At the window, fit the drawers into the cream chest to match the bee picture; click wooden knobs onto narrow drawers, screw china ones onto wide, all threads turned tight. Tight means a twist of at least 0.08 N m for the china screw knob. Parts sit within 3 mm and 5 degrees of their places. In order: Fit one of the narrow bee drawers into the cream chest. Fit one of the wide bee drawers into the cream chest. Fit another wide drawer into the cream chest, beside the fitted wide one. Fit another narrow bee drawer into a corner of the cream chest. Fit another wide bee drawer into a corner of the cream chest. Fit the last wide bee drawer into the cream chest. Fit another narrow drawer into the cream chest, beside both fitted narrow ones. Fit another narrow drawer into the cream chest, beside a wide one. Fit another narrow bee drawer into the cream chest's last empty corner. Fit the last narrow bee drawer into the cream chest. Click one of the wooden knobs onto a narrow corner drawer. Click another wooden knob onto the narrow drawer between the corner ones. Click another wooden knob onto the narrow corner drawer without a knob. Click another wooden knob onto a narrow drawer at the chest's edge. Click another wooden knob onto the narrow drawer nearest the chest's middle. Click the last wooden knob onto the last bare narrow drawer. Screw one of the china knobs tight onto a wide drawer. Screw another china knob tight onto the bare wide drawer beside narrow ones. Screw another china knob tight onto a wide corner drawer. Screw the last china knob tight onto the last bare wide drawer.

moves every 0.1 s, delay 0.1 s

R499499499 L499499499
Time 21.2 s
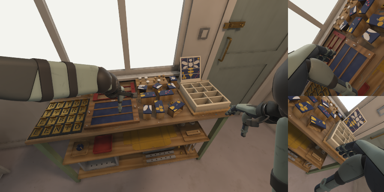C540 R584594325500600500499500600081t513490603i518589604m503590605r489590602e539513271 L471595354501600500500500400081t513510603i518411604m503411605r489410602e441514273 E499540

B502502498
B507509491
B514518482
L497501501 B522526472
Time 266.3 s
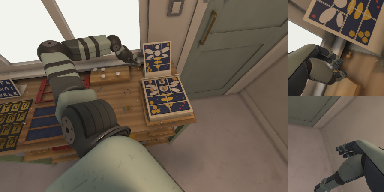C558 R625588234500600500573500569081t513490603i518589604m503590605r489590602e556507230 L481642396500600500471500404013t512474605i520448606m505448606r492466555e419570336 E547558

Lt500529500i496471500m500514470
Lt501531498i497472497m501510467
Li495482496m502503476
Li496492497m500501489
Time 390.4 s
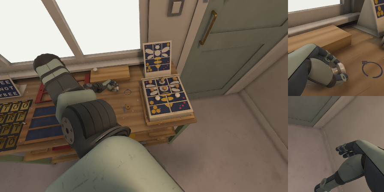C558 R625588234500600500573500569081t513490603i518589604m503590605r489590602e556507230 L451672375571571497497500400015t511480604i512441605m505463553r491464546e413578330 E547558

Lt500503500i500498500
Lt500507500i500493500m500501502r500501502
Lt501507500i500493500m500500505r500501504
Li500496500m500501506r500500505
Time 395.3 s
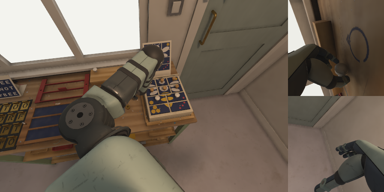C558 R625588234500600500573500569081t513490603i518589604m503590605r489590602e555507230 L451673375429571504494500400020t512483604i512438605m505464562r491466556e502576338 E547558

Lt500496500i500504500
Lt500499500i500502500
Lt501487497i502513497m500500499r500500499
Lt503475491i505525490m500500497r500500497
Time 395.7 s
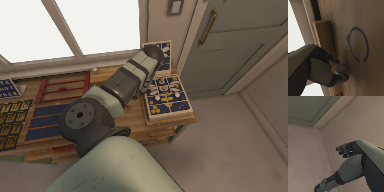C558 R625588234500600500573500569081t513490603i518589604m503590605r489590602e555507230 L451673375429571504494500400015t512480605i512442606m505464562r491466556e502576338 E547558

Lt503472489i505528488
Lt503476491i500525489m500500497
Lt508473489i496529486m500500497r500500498
Lt510473489i500528487r500500498
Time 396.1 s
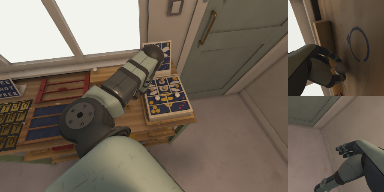C558 R625588234500600500573500569081t513490603i518589604m503590605r489590602e555507230 L451673375429571504494500400010t508477604i518444605m505464559r491466553e502576338 E547558

Lt510476491i498526489m500500497r500500498
Lt509477492i501523491r500500498
Lt505481494i502518494m500500498r500499498
L500499499500500499500t503486496i500514496m500500498r500499498
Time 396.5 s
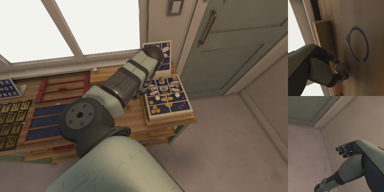C558 R625588234500600500573500569081t513490603i518589604m503590605r489590602e555507230 L451673375429571504494500400012t515478604i515444605m505463555r491466550e502576338 E547558

L499493499500500496500t502487496i499512496m500499498r500499498
L498487500499500492500t501488497i501511497r500499498
L495487500498500480500t499490498i501510498
L493490499498500468500t499489497i502512497r500499499
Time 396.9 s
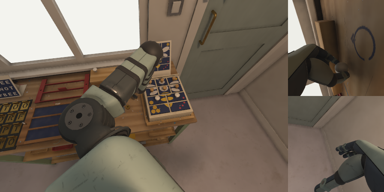C558 R625588234500600500573500569081t513490603i518589604m503590605r489590602e555507230 L451671375433575504494500400013t517478604i512443605m505463553r491465548e500571339 E547558

L491493499498499462500t499486496i502514496e421452521
L492494499498499461500t499488497i502513497e396460514
L493496499498500462500i502513496e394479504
L495497498498500463500t499488497e413499496
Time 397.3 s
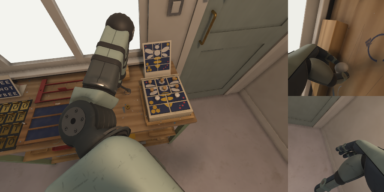C558 R625588233500600500573500569081t513490603i518589604m503590605r489590602e555507230 L450669375476597501495499400013t515478604i512443605m505462553r491464547e470553347 E547558

L495497499499501463500
L496497500499501461500
L495499499498501460500t500485496i502514496
L495501498498501460500i502515496
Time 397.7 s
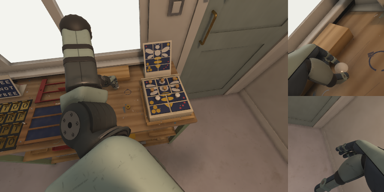C558 R625588234500600500573500569081t513490603i518589604m503590605r489590602e555507230 L451668376529596498495500400013t514479604i512443605m505462553r491464547e439557345 E547558

L494505497499500467500
L494508497499500478500
L497507498500500488500
L499503499500500495500
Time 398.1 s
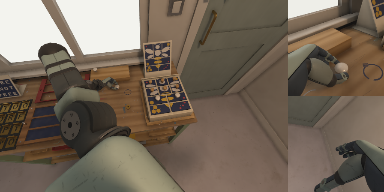C558 R625588234500600500573500569081t513490603i518589604m503590605r489590602e556507230 L451669375568573496494500400013t514479604i512443605m505462553r491464547e418573334 E547558

Lt499487497i502514496
L500499499i502513496
Lt499488497
L499501498i502512497
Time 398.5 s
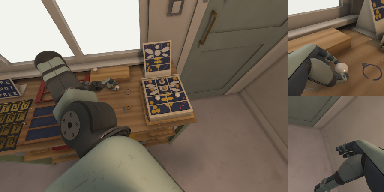C558 R626588234500600500573500569081t513490603i518589604m503590605r489590602e556507230 L450670376571570496494500400013t513479604i512443605m505463553r491464547e414577332 E547558

L499502498t501488497
L500503499
L501503499
L501502499
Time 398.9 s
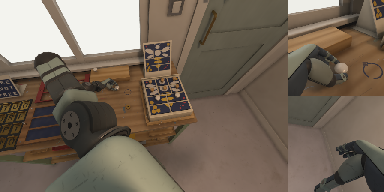C558 R625588234500600500573500569081t513490603i518589604m503590605r489590602e556507230 L450671375571570496494500400013t512479604i513443605m505462553r491464547e413578331 E547558

L500502499t501489497i502511497
hold
L500499499t501488497
Lt501486496i501513496
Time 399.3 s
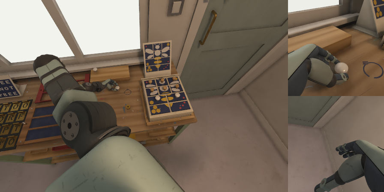C558 R625588234500600500573500569081t513490603i518589604m503590605r489590602e556507230 L450672376571570496494500400013t513479604i513444605m505462553r491464547e412579330 E547558

hold
hold
hold
hold
Lt501489497i502511497
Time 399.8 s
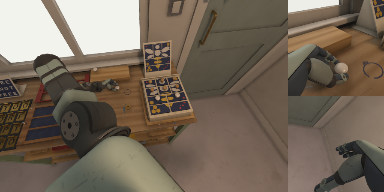C558 R625588234500600500573500569081t513490603i518589604m503590605r489590602e556507230 L450672376571570496494500400013t513479604i512444605m505463553r491464547e413578330 E547558

Lt500495499i501505499
L499499498t500501500i500499500
hold
Li500499500
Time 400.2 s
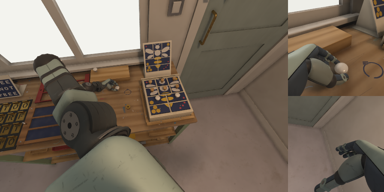C558 R625588234500600500573500569081t513490603i518589604m503590605r489590602e556507230 L450672375571570496494500400015t513480604i513442605m505462553r491464547e413578330 E547558

Lt500501500
Lt500502500i500498500
Lt500506500i500493500m500500502r500501502
Lt500507500i500492500m500500505r500501504
Lt500505500i500495500m500501506r500502505
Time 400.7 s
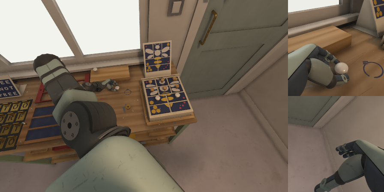C558 R625588234500600500573500569081t513490603i518589604m503590605r489590602e556507230 L450672375571570496494500400019t513483604i512439605m505463553r491464547e413578330 E547558

Lt500502500i500498500m500501506r500501505
Lm500500504r500501504
Lm500500503r500500503
hold
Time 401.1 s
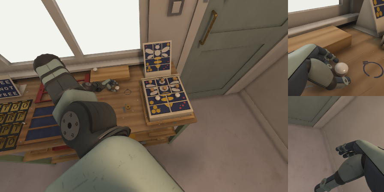C558 R625588234500600500573500569081t513490603i518589604m503590605r489590602e556507230 L450672375571570496494500400026t513488604i512434605m505463561r491466554e413578330 E547558

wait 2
L500498499
hold
L500498499
L494491499
